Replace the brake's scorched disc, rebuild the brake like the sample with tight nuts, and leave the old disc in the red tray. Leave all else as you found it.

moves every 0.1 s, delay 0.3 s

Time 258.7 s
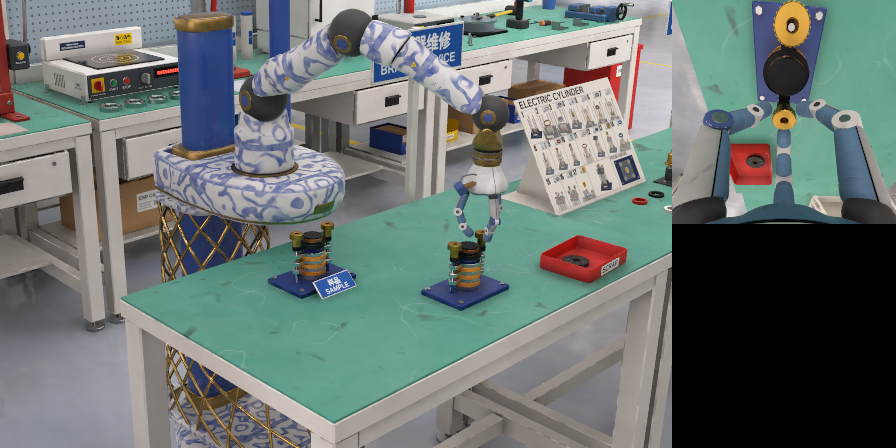C521 R578682723500600500450500587029t500478647i520511647m481511647e507584744

R500500500500488500500t500506497i491494495m509496495
Rt500511494i485489491m516493491
Rt500510495i486490492m515494492
R500499500500505500500t500509496
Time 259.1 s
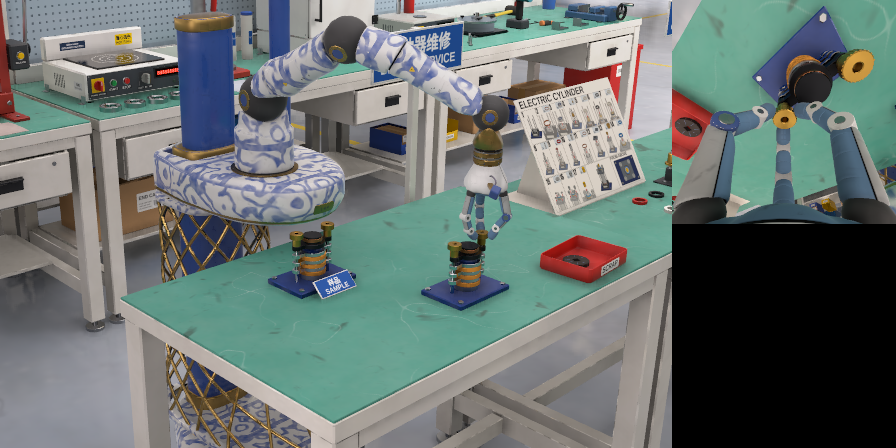C521 R578682723500600500409500542025t500480647i518511647m482509647e505586741

R500499500500525500500m514494493
R500499500500546500500
R500499499499555500500t500510496i484492492m514492493
R499499499499557500500t500511495i483491491m516491492
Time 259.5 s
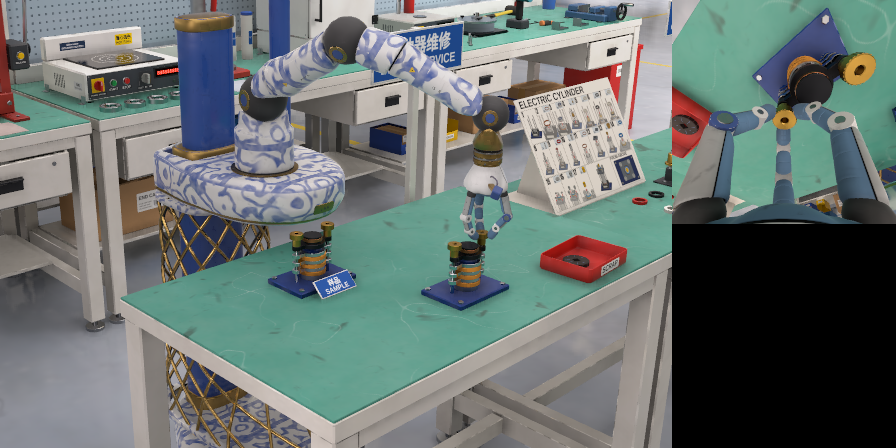C521 R578682723500600500413500549022t500481646i517510646m484509646e506585742

R499499500500558500500t500513494i481490489m517490490
R499499500500557500500t500514494i480489489m519490490
R499499500499557500500m519490489
R499499500499557500500
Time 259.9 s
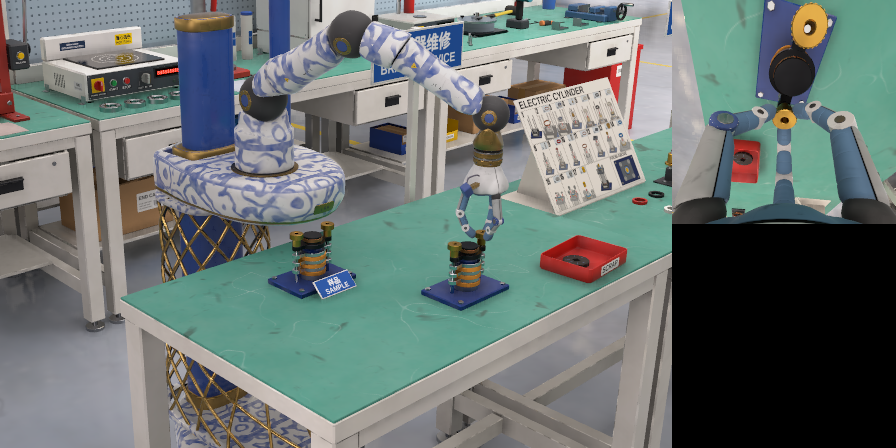C521 R578682723500600500478500597022t500481646i517509646m484509646e509582747

R499499500500557500500
R499499500500557500500e510496515
R499499501500556500500
R499499501500557500500
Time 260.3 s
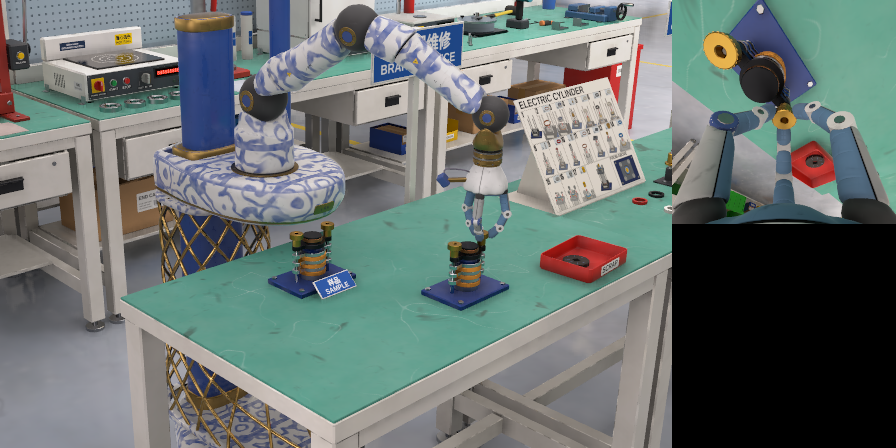C521 R578682722500600500561500579021t500481646i517510646m484509646e512581753

R499499501500558500500
R499499501500558500500
R499500501500557500500
R500500502500556501500
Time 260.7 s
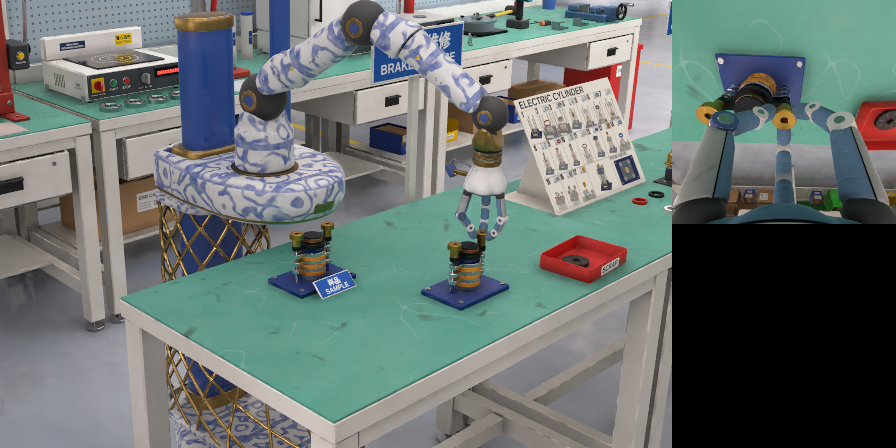C521 R578682722500600500600500504021t500482646i517510646m484509646e516579759

R500499502500556501500
R500499501499557500500
R500500501499557500500
R500500501500557500500
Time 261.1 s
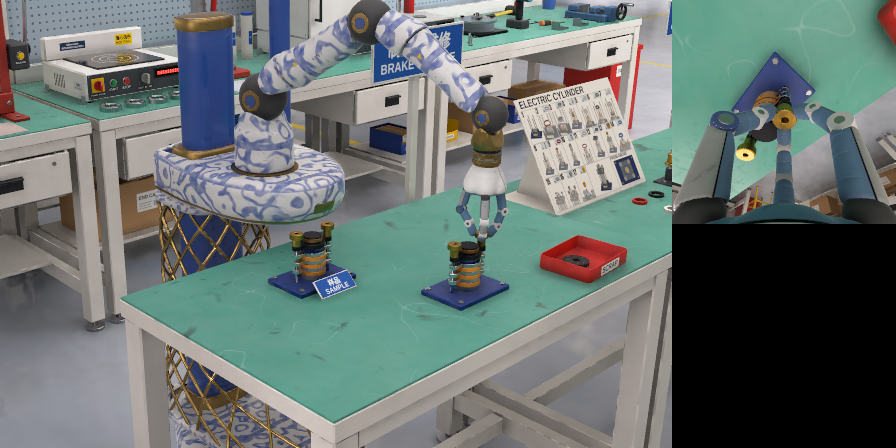C521 R578682722500600500567500426021t500482646i517510646m484509646e520580764

R500500501500557500500
R501500501499557500500
R501499501499558501500
R501499501500557500500
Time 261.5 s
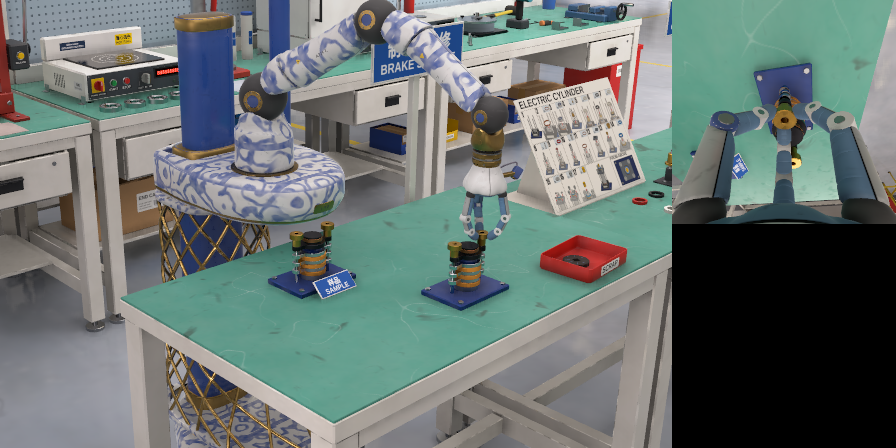C521 R577682722500600500486500401021t500482646i517510646m484509646e523581769

R500500500500556500500
R500500500500557500500
R501500500499558500500i480490489
R500500500499558501500t500510495i485492492m514492492
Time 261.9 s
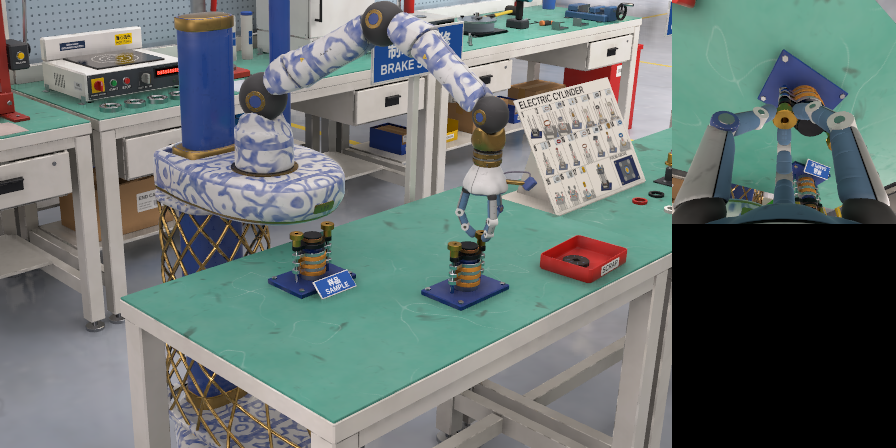C521 R578682723500600500415500447021t500482646i517510647m485509646e527583775

R500500500500556501500t500503499i495497498m505497498
R500500499500549500500t500499500i501500500m499500500
R500499500500509500500t500499500m499501500e502503504
R500499500500465500500t500498500i501501500m498501500
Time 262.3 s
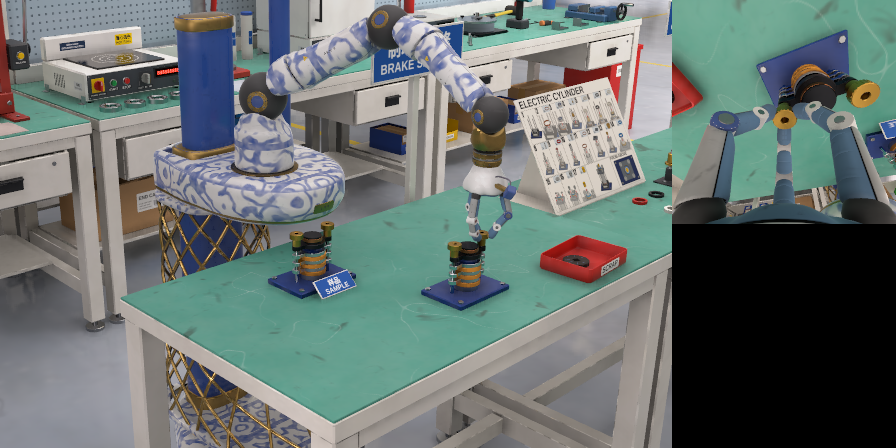C521 R578682723500600500405500532022t500482646i518510647m485509646e530586779

R499499500500446500500t500498500i501501500
R499499500500444500500t500495500i504502500m495503500
R499499500500443500500
R500499500501443500500i502501500
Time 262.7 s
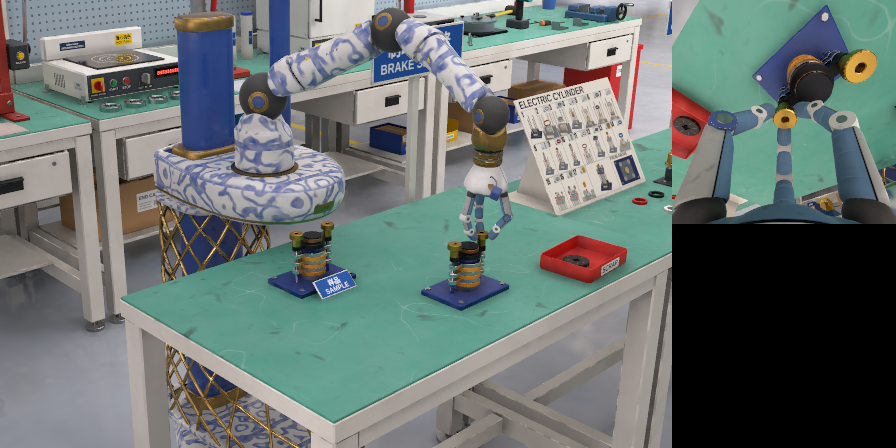C521 R578682722500600500403500525027t500479646i520511647m482511647e529585778

R499500500501443500500
R500500500501442499500
R500499500500443499500
R499499500500444500500
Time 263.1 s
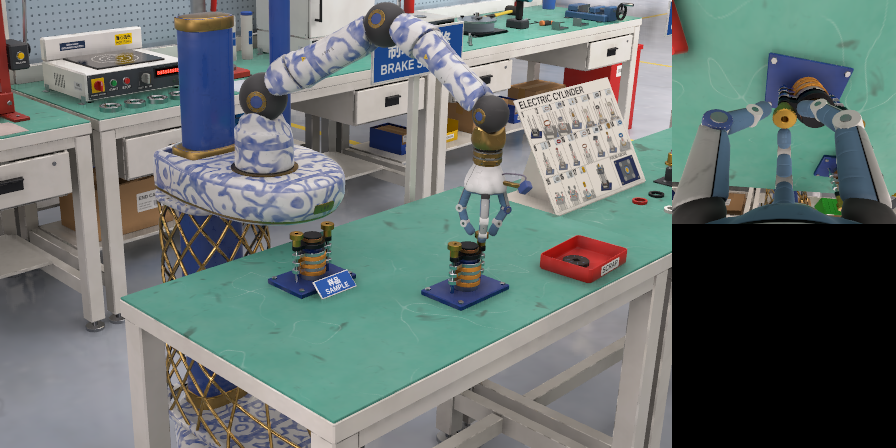C521 R578682723499600500419499442035t500475647i523513647m478513647e525582773

R499499500500443500500
R500500500501443500500
R500500500501443500500
R499500499500444500500
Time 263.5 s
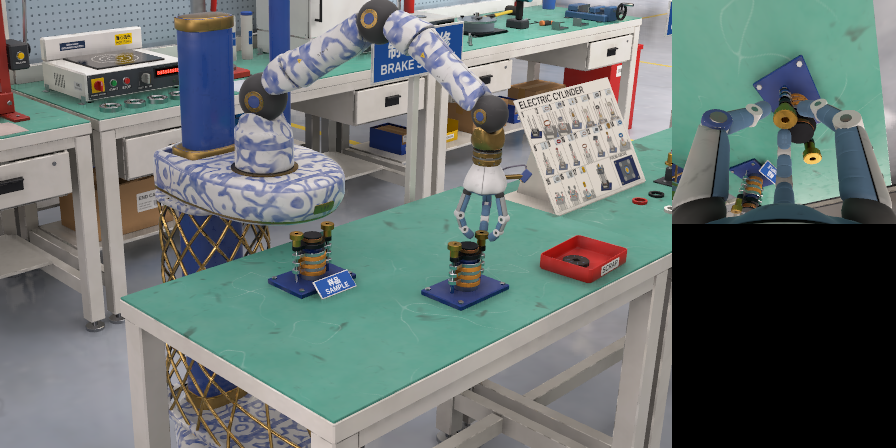C521 R578682723500600500493500400036t500474647i523513647m478513647e522580768

R499500500500444500500
R500499500501443500500
R500500500501444500500
R500500499500443500500
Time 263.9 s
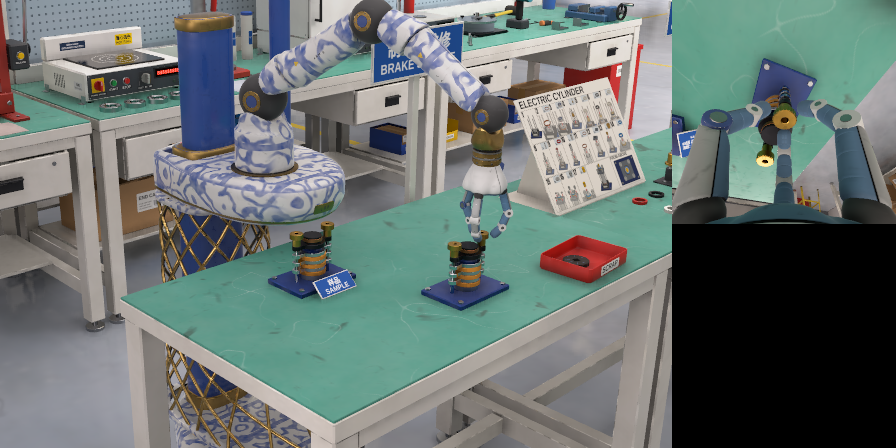C521 R577682723500600500572500431036t500474647i523513647m478513647e518579762

R500500500500443500500
R500500500500443500500
R500500500501443500500e495502490
R500499500501443500500
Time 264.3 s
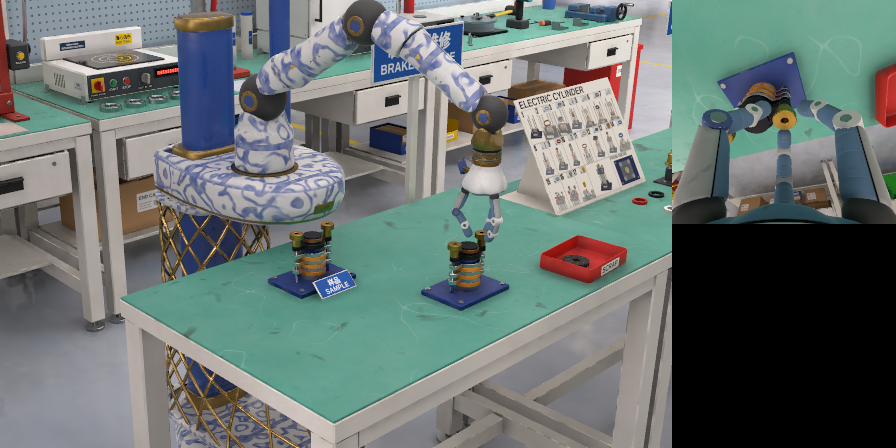C521 R577682722500600500599500511036t500474647i523513647m478513647e514579756

R501500500500444500500
R500500500500444500500
R500500500500443500500
R500500500500442500500t500503500i496498499m502498500
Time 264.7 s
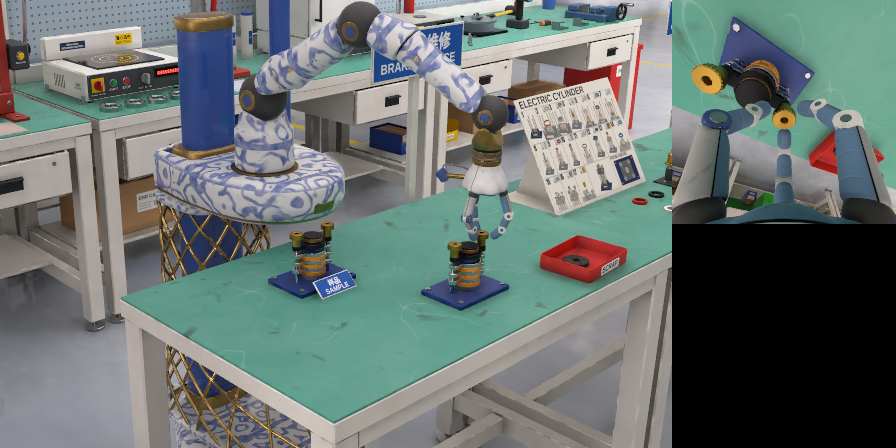C521 R578682722500600500555500584036t500474647i523513647m478513647e512581751

R500500500500444500500t500505500i494497499m504497500
R500500500500444500500t500505500m504497500
R500499501501444500500t500505500i496497500m505497500
R500499501501446500500t500505500i501500500m505497500
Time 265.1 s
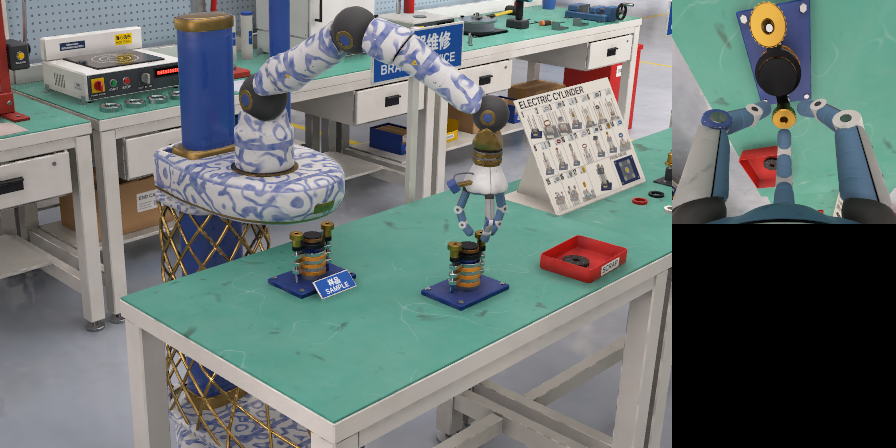C521 R578682722500600500470500595033t500476647i521512647m479512647e508583746

R500500500500467500500t500500499m505497500
Rt500504498i495497498m504498498
R500500500500499500500t500509496i487492494m511495494
Rt500512495i484490492m513494492
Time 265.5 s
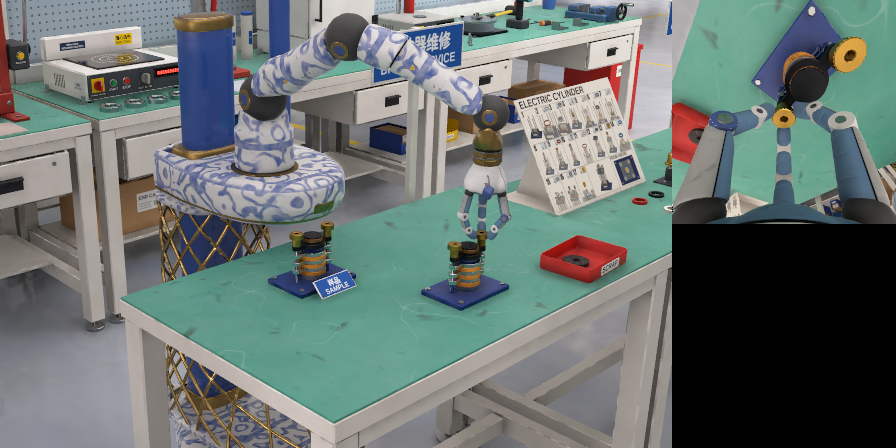C521 R578682723500600500411500545025t500480647i518511647m483509647e506585742

R500500500500504500500m514494493
R500500500500525500500m514494493
R500500500500546500500i485491492
R499500500499556500500t500512495i483491491m515492492
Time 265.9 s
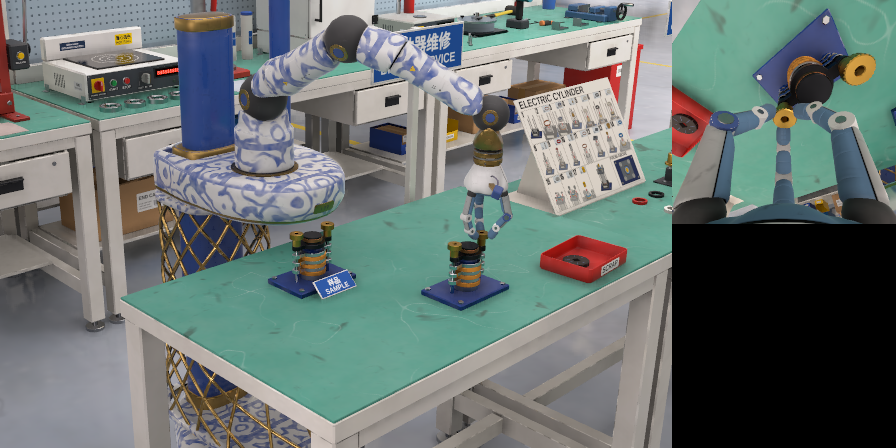C521 R578682723500600500410500543022t500481646i517511646m484509646e506585742

R499500499499557500500t500513494i481490490m516491491
R499499500500558500500t500515493i480490489m518490489
R499499500500557500500
R499500500500557500500
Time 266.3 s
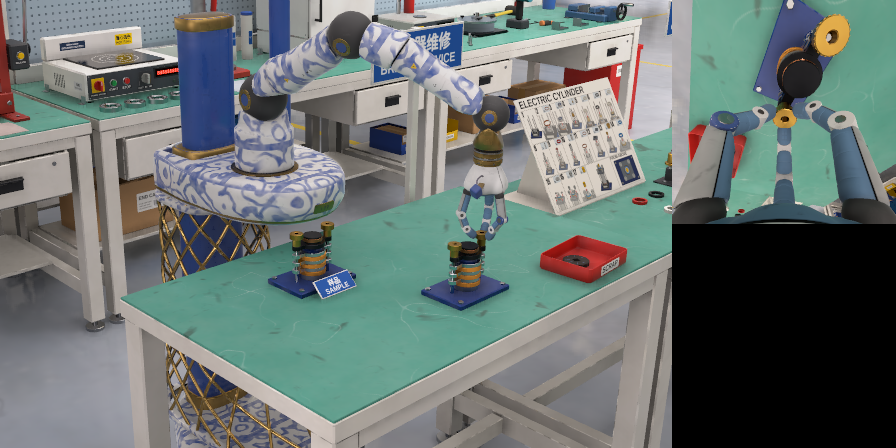C521 R578682723500600500457500590022t500481646i517509646m484509646e509583746

R499500500500558500500
R499500500499557500500
R499500501499556500500
R499500501500558500500
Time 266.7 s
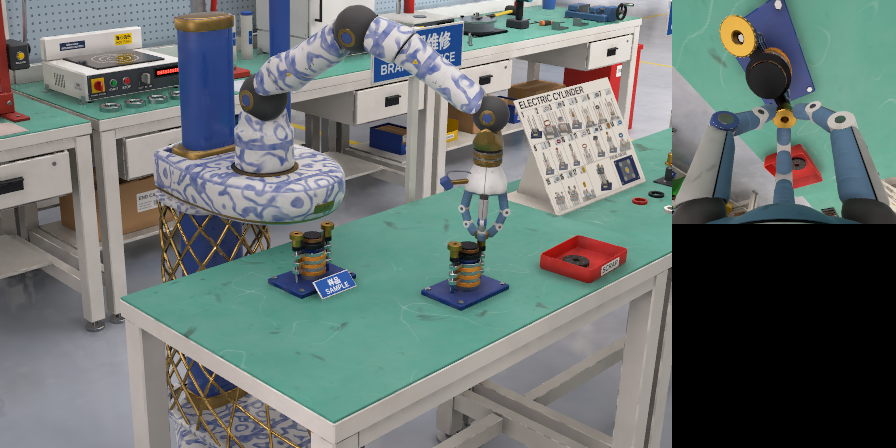C521 R578682722500600500543500590021t500482646i517510646m484509646e512581752

R499500501500558500500
R499499501500557500500
R499500501500557500500
R500500501500557500500
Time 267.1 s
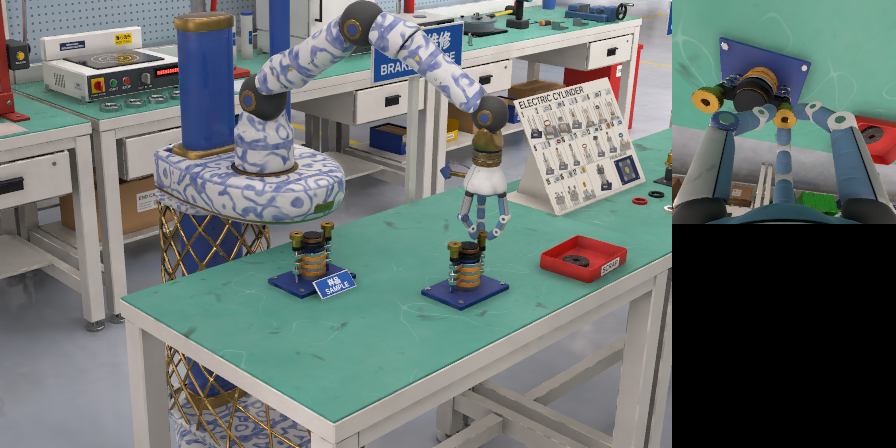C521 R578682722500600500597500525021t500482646i517510646m484509646e515579757

R500500501500557500500
R500500501500557500500
R500500501500557500500
R500500501499557501500
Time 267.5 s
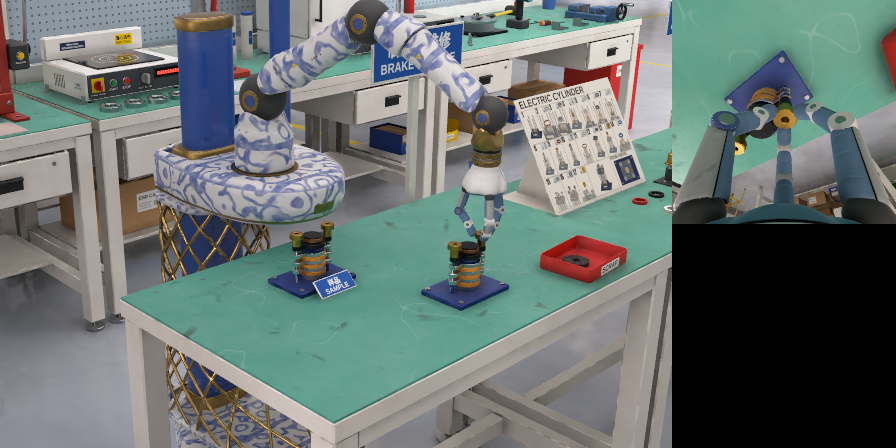C521 R577682722500600500581500441021t500482646i517510646m484509646e519579763

R500500501499557501500
R501500501500557500500
R501500501500558500500
R500500500499557500500
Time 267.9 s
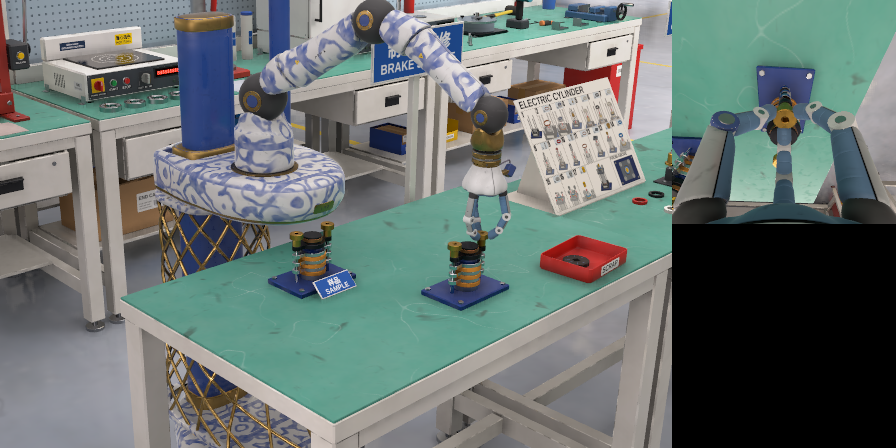C521 R577682723500600500507500400021t500482646i517510646m484509646e522580768

R500500500499557500500
R500500500500557500500
R500500500500557500500e510509514
R500500500500558501500
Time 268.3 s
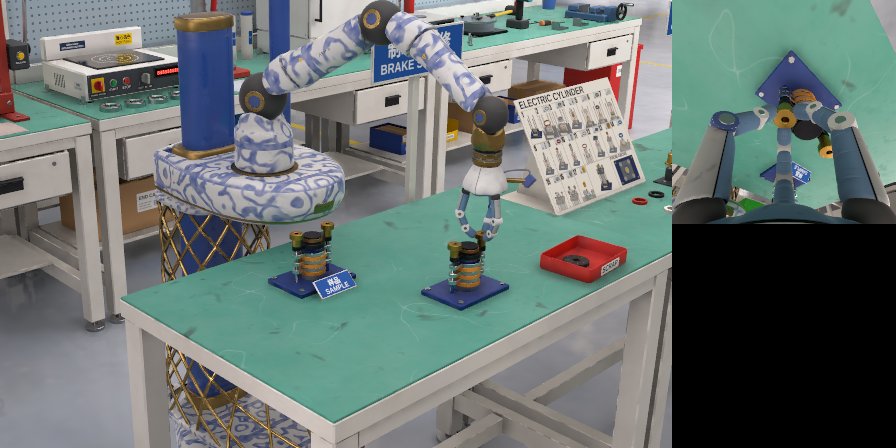C521 R578682723500600500428500431021t500482646i517510646m484509646e526582773

R500500500500558501500t500510496i485492493m514492493
R500500499499557500500t500504499i494497498m505497498
R500500499499550500500t500499500i500501500m499500500
R500500500500509500500i501501500m499501500
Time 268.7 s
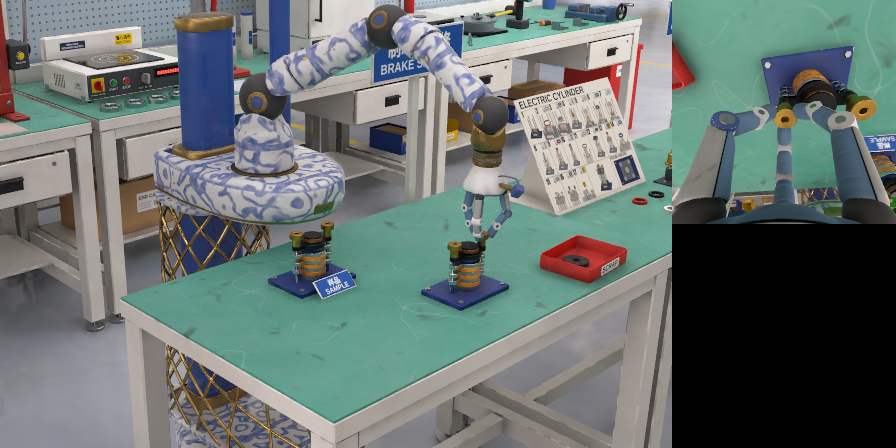C521 R578682723500600500401500512021t500482646i517510646m485509646e530586779

R500500500500468500500t500498499i501501499m499501499
R499499500500450500500i502501500m498501500
R499498501500447500500t500495500i504501500m496503500
R500499501500446500500m496502500
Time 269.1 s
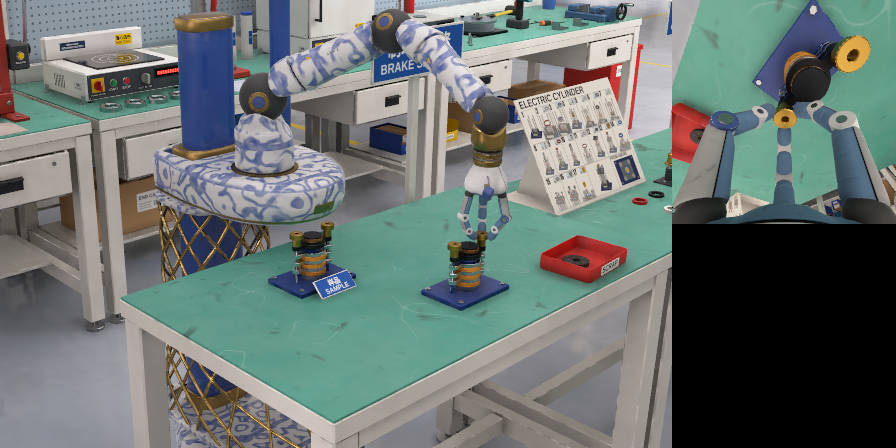C521 R578682722500600500412500547026t500480647i519512647m483510646e530586780

R500499500500446500500i502501500
R499500500501446500500
R499500500501447500500t500499500
R500499500500447500500
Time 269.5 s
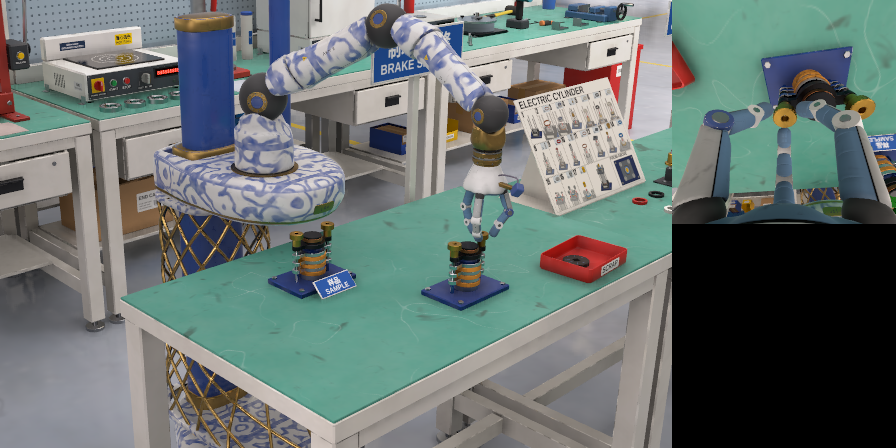C521 R578682723500600500405500468034t500475646i522513647m479513646e527583775

R500499500500448500500
R499500500500446500500
R499500499501447500500
R499500500501446500500
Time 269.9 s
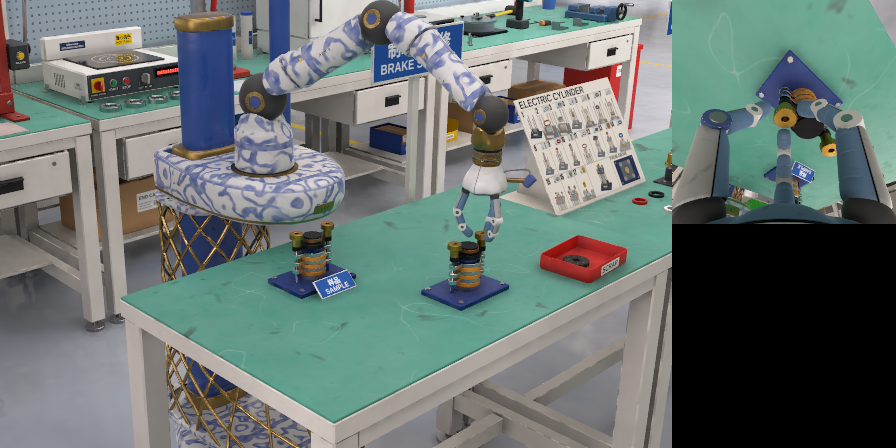C521 R578682723500600500458500409036t500474646i522513647m478513646e523581770

R500500500501446500500
R500499500500448500500
R500499499500447500500
R500500499501447500500
